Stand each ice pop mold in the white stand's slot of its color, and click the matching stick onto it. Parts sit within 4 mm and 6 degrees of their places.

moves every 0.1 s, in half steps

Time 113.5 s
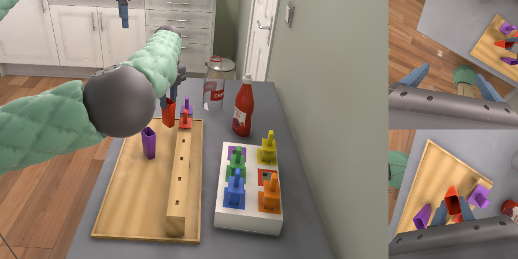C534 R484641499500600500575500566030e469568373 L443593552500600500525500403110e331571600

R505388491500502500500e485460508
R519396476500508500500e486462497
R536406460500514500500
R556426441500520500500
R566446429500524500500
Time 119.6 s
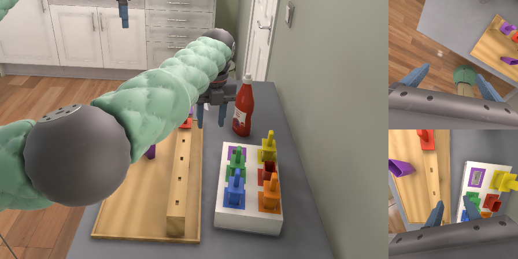C534 R513628449500600500597500522047e466562331 L443593552500600500525500403110e331571600

R394498544500472500500
R395500545502472501500
R396506543501472503500e507498535
R399514542499472502500
R402524541500476500500
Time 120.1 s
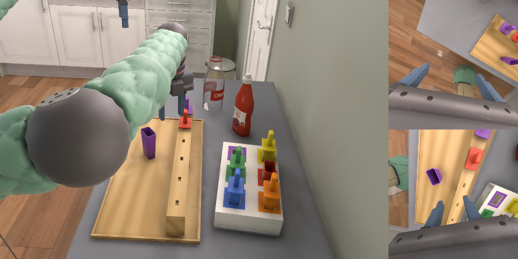C534 R487630460500600500589500546047e466559336 L443593552500600500525500403110e331571600

R411542537502480501500
R431554529502488501500
R459550515
R479540505500498500500e510520523
R494524499e507514517
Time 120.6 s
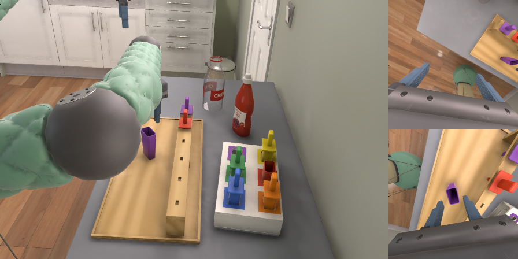C534 R472642467500600500584500555047e468563342 L443593552500600500525500403110e331571600

R496510498
hold
hold
hold
hold
R499506497
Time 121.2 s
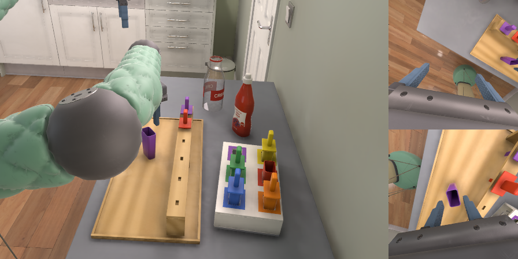C534 R471643467500600500584500555047e468564342 L443593552500600500525500403110e331571600

R499516497
R499526497
R499532497
R499528497
R499520497500500500481
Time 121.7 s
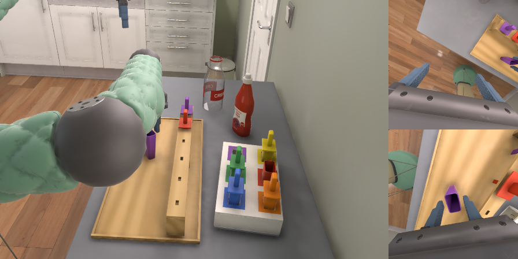C534 R471650467500600500584500555047e470567343 L443593552500600500525500403110e331571600

R496510498
R496504498
hold
hold
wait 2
R499482497
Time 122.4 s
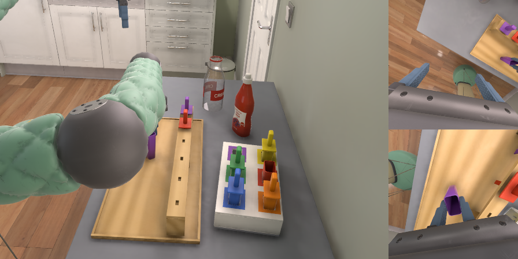C534 R471652467500600500584500555030e470568343 L443593552500600500525500403110e331571600

R499462497
R499430497e491474500
R497408496e487464502
R499410497e487468502
R506428497e493480505
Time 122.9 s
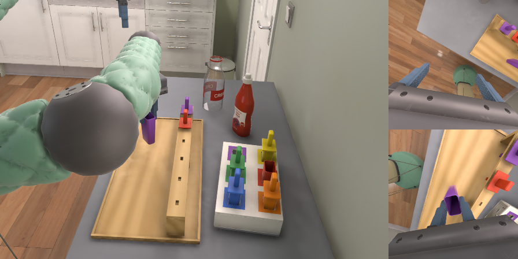C534 R471636467500600500584500555030e467560341 L443593552500600500525500403110e331571600

R536450492500506500500e498494504
R568468486500512500500e504506502
R592482480500524500500e505512503
R601488478500534500500e506514505
R601492478500540500500e507514513
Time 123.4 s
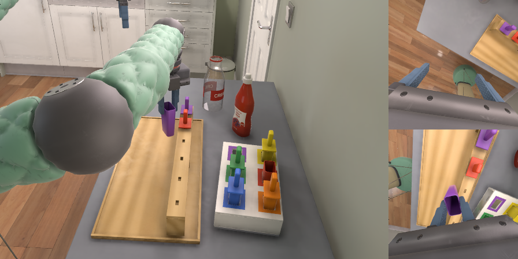C534 R486628464500600500590500544030e466559339 L443593552500600500525500403110e331571600

R603494479501540498500e509516518
R603494479501540498500e509516521
R604498478501540498500e511520526
R601502478501540498500e513522532
R601506478501538498500e515526537
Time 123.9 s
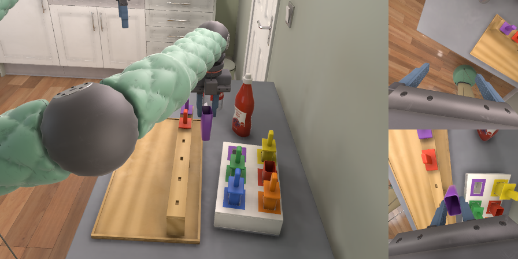C534 R516628460500600500600500506030e468562342 L443593552500600500525500403110e331571600

R601510478500534500500e516530542
R594518479500528500500
R569526484499516497500
R541526490499506497500
R516518495
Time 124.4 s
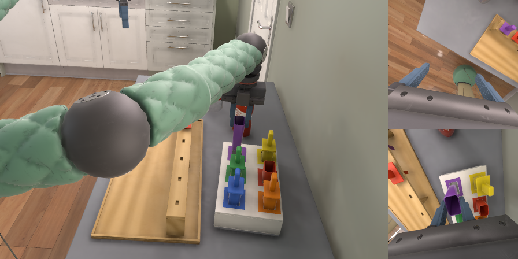C534 R537633456500600500599500486030e470567347 L443593552500600500525500403110e331571600

R502508496
R497500496
hold
hold
hold
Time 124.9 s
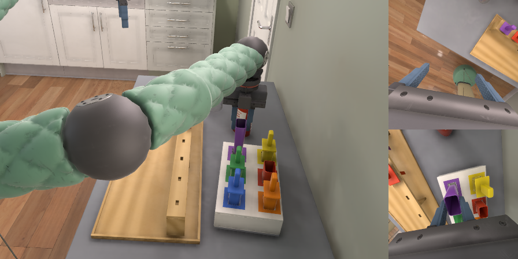C534 R538635456500600500599500486030e471568348 L443593552500600500525500403110e331571600

R498506499
R498516499
R499532497499500502500
R497544496
R497558496
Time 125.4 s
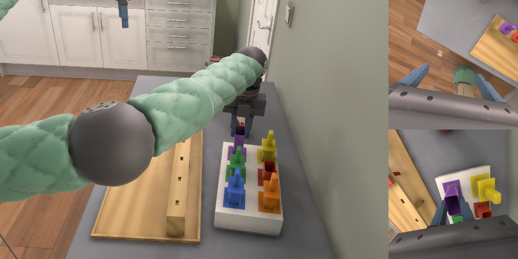C534 R538643456499600499599501486030e472571348 L443593552500600500525500403110e331571600

R497562496
R499546497e509530521
R496528498
hold
hold
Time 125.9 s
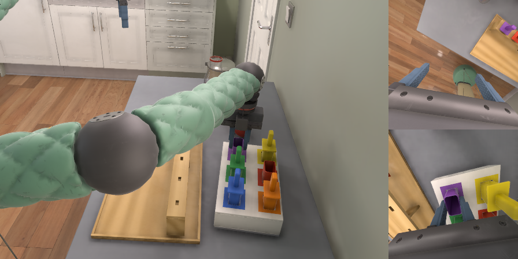C534 R538652456499600499599501486030e473575348 L443593552500600500525500403110e331571600

R499500497
hold
R499500497500502500512
hold
R499500497500500500500
hold
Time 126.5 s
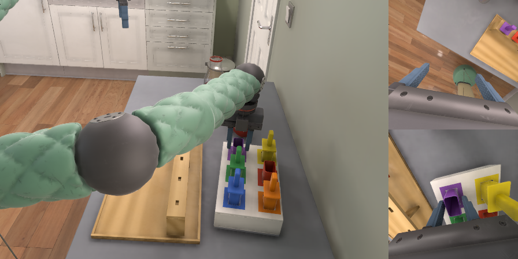C534 R538653456499600499599501485042e473576348 L443593552500600500525500403110e331571600

R497492496
R497480496
R498464499
R493438505
R485422517
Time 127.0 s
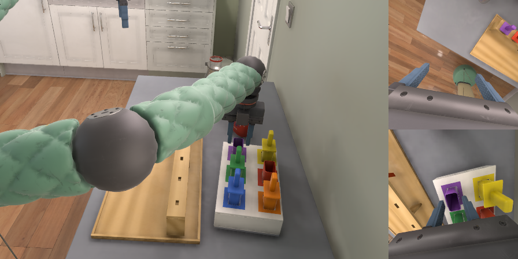C534 R538646456499600499599501486042e472573348 L443593552500600500525500403110e331571600

R467422541500498500500
R447436567500494500487
R436458584501492498500e495484570
R431474588501494498500e496488577
R430486592500494500500e496496581
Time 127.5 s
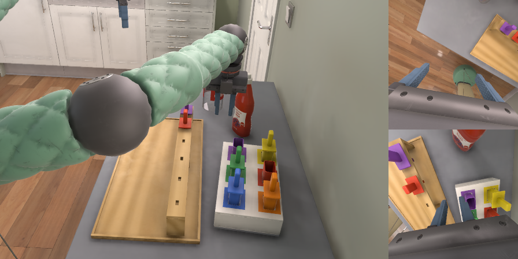C534 R525632473500600500599500490029e470565359 L443593552500600500525500403110e331571600

R429494594502494501500e499506585
R430496592502494501500e497510584
R428500591500494500500e495512588
R431504588501494498500e493514587
R438510580e493516582
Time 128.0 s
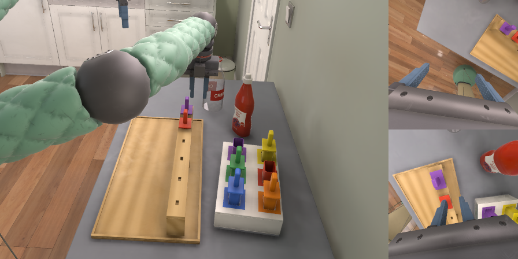C534 R507633497500600500600500495029e467563377 L443593552500600500525500403110e331571600

R453514559502498501500e494520567
R469514538
R485510515
R492504503
R496500498
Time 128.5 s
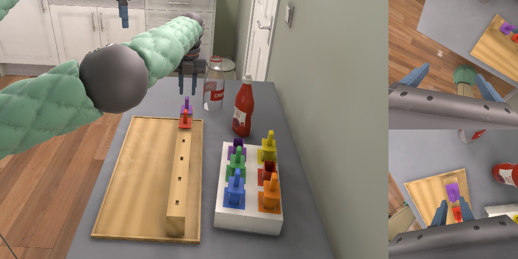C534 R500636507499600500600501496029e466565384 L443593552500600500525500403110e331571600

hold
hold
hold
R499510497
R500526496
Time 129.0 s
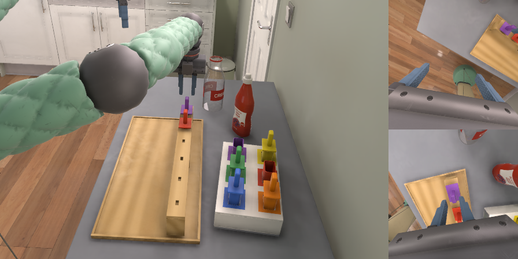C534 R499637507500600500600501496029e466565385 L443593552500600500525500403110e331571600

R498546495
R499556497
R499548497
R497534496500500500480
R497514496
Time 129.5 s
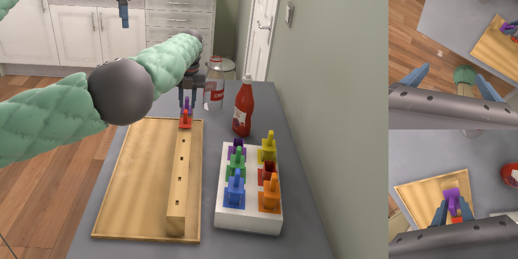C534 R500649507499600500600501496029e468571385 L443593552500600500525500403110e331571600

hold
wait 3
R499498497500500500496
hold
hold
R496482498
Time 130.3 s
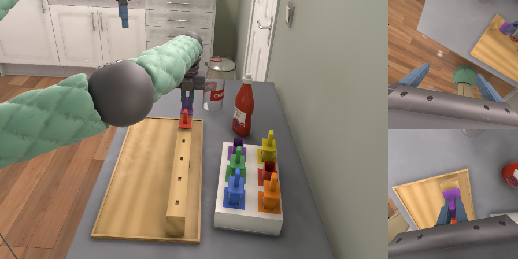C534 R500650507499600500600501496012e468572385 L443593552500600500525500403110e331571600

R496462498
R499430497
R500408496
R504402488e486468510
R512408477
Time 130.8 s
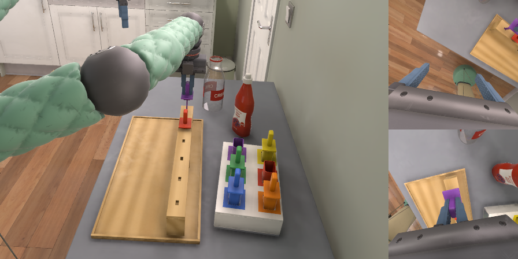C534 R500634506499600500600501496012e466564384 L443593552500600500525500403110e331571600

R532426451500502500500
R550448427500504500500
R563468409500506500500
R565480405500506500500
R565488405500506500500e511512454
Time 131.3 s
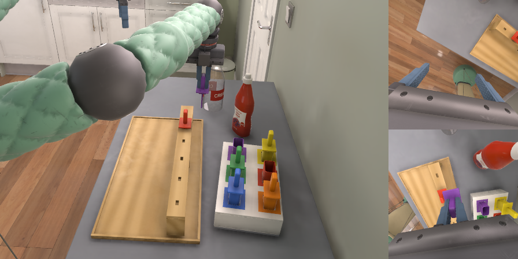C534 R513621489499600500600501492012e467560370 L443593552500600500525500403110e331571600

R565494405498506499500e509512457
R566498404499506497500e509516457
R566500404501506498500e510522455
R562504406500506500500
R559508413
